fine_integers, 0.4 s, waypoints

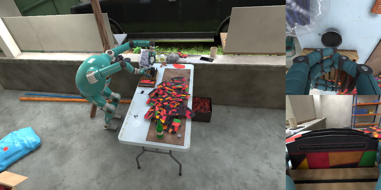R 621 172 66, 100 2 -7, 2 -100 1, 126, tips 0 -90 136, 12 85 139, -12 86 138. L 594 321 92, 1 -34 -94, 100 1 0, 0, tips 0 6 144, 12 -9 146, -12 -9 146. Base. Camera 1077 -1576 1312, -25 71 -66, 97 23 -11
62056,17201,6569,-22912,-302,-21329,12610,0,-8965,13632,1152,8468,13928,-1152,8637,13821,59433,32076,9166,20246,20360,-3505,0,0,582,14438,1151,-869,14591,-1152,-867,14597,0,0,0

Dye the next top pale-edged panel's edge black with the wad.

61394,17222,7476,-22906,-309,-21329,12610,0,-9461,13186,1152,9425,13309,-1152,9302,13351,59437,32077,9230,20240,20360,-3485,54,0,-1711,13038,1151,942,13694,-1152,926,13685,-19,-8,1
